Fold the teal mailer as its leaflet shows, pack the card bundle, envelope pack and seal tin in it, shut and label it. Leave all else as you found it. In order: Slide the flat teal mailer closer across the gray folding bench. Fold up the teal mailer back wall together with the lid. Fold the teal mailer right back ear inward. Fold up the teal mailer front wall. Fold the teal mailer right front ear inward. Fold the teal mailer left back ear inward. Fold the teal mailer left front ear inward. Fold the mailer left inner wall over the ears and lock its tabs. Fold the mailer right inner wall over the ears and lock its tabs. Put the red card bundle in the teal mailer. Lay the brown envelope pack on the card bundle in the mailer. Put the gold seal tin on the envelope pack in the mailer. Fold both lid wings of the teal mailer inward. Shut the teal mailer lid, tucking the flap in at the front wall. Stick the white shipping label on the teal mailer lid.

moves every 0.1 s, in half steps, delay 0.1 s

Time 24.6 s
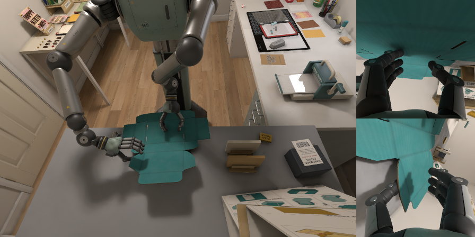C556 R433691333586549487551422538059t500459645i523536646m500536646r477536646e356616412 L470704370495561421600502495055t500537645i523467646m500465647r477465647e500603390

R503456559457460505500t500508500 Li500495503
R498460564457460503500
R496468564457462502500t500508499 Li500494502
R496474568455460501500t500508499 Li500493502
R495482570456460499500
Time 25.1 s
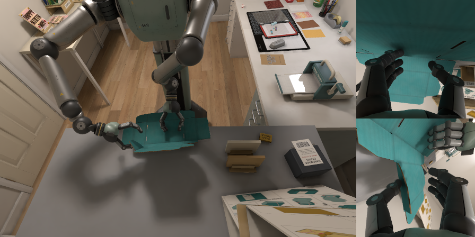C556 R432681349587550497532450580057t500461645i523536646m500536646r477536646e347603417 L470704370495561421600502495055t500537645i523467647m500465647r477465647e500603390

R495492570458462500500 Li500492502
R495498572456462499500t500507499
R497506572458466498500t500507500 Li500491502
R497514572462470496500t500506500
R498520568468474497500e477516529 Li500491502
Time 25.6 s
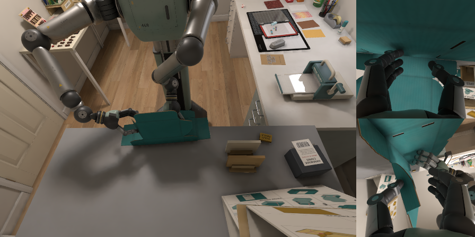C556 R429681370586550506500489599053t500465645i523536646m500536646r477536646e338596425 L470704370495561421600502495055t500537645i523467647m500465647r477465647e501603390

R500520563476480498500t500504500 Li500490502
R503518549486488498500t500503500
R505512531492492499500t500502500
R505506517496496499500t500501500 Li500489502
hold
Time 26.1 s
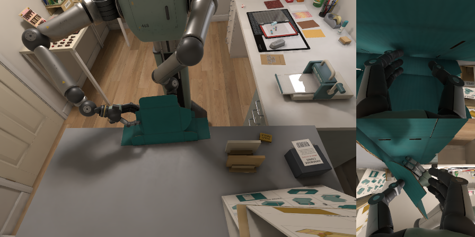C556 R428685380586550507490503599052t500466645i523536646m500536646r477536646e335598430 L470704370495561421600502495055t500537645i523466646m500465647r477465647e501603390

R505500505500498500500t500499500 Li500489501
Li500488501
hold
Rt500499500
R507498497502498500500 Li500488502
R506494487504500501500t500499500
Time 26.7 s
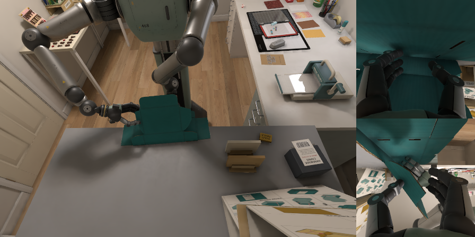C556 R428685380586550507490503599053t500465645i523536646m500536646r477536646e334598430 L470704370495561421600502496055t500537645i523465646m500465647r477465647e501603390

R509486471508502501500
R511482455514504502500t500498500 Li500488502
R513480443522510501500
R512480437530518503500t500498501 Li500488502
R512482435536526504500 Li500488502
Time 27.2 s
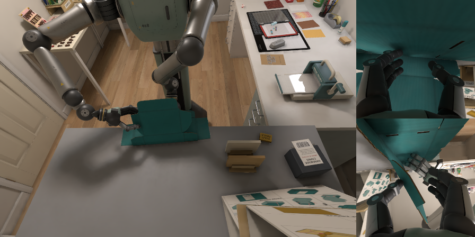C556 R430682371586550509494493600055t500463644i523536646m500536646r477536646e338598425 L470704370495561421600502496055t500537645i523465646m500465647r477465647e501603390

R512488435540530502500
R512496433542534502500
R514504433542536502500
R514510435542536502500 Li500487503
R512516437542536500500
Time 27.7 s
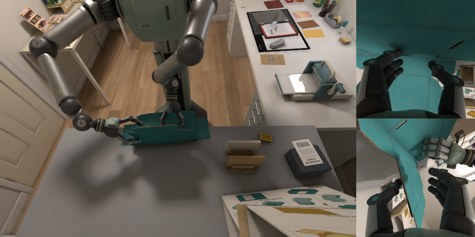C556 R433680353587550503522457587056t500462645i523536646m500536646r477536646e346603418 L470704370495561421600502496055t500537645i523465646m500465647r477465647e501603390

R503520444536532500500 L505504507507498495500
R489520454531528499500t500501499 L509492507517494495500e524464491
R469514467522522499500 L513482508529490496500e551438484
R450506482512512500500 L515470508539490498500i500500499e579422484
R444508497 L511474506549494499500i500509498e617442488
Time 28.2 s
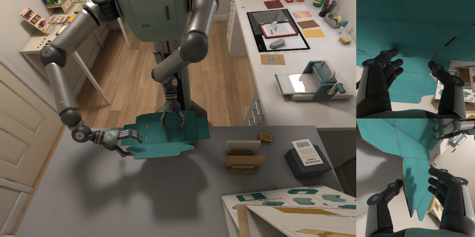C556 R431685338587550495542432560055t500463645i523536646m500536646r477536646e353610413 L472703370500570429600501500055t500537645i523454649m500465647r477465647e506596388

R444516508499500504500 L508484499555498500500i500511498e626466495
R454532523495492507500 L507496491558500503500e607484502
R463550541489484508500 L504504488558500503500i500504499e568496504
R472558548486480510500 L504512486556500505500e542504504
R481552548487482508500 L504522486550500504500e518518501
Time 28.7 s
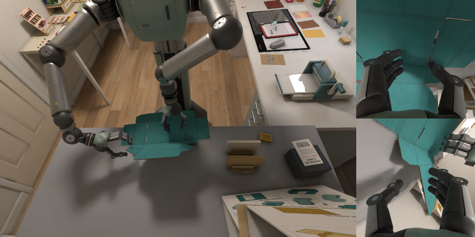C556 R417692342585553497542435563055t500463645i523536646m500536646r477536646e350610415 L475701370502596471600499504055t500537645i523464647m500465647r477465647e532587387

R491534535491486507500 L506528487536500502500
R497518522495492505500 L507534491522500501500
R502508510 L507532497510500502500
L504520501504500501500
L504516501
